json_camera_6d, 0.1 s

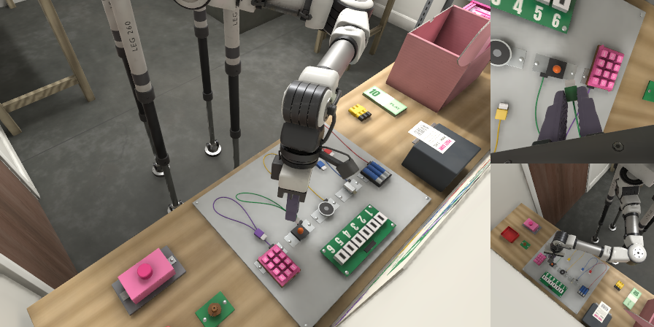R 92 92 627, -2 82 57, -30 54 -79, 14. Base. Camera 632, 2 -61 -79
{"arm": {"position": [0.092, 0.092, 0.627], "rotation": [0.954, 0.183, -0.237, -0.299, 0.539, -0.788], "gripper": 0.014}, "base": [0.000, 0.000, 0.000]}

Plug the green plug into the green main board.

{"arm": {"position": [0.107, 0.095, 0.616], "rotation": [0.980, 0.190, -0.063, -0.158, 0.544, -0.824], "gripper": 0.000}, "base": [0.000, 0.000, 0.000]}
